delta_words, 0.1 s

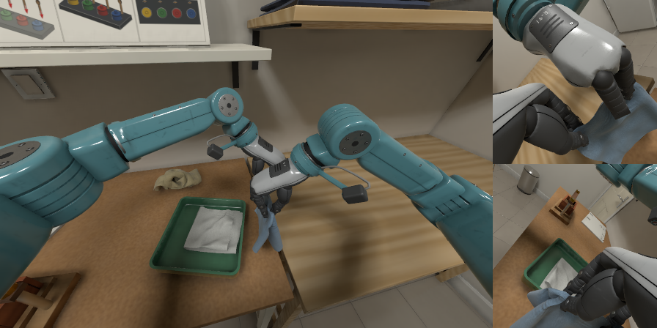R 47 311 226, 0 100 0, -100 0 9, 0, tips 15 35 125, 22 49 125, 2 49 126. L 54 311 307, 0 100 0, -100 0 10, 0, tips 14 -37 125, 20 -51 126, 4 -50 125. Base. Head -12 38. Camera 501, 0 62 79, 100 0 0

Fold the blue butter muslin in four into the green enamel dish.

R right 0t504531486i497480490m504488493 L right 0t504468485i499521490m500510494 B500500500 E499500
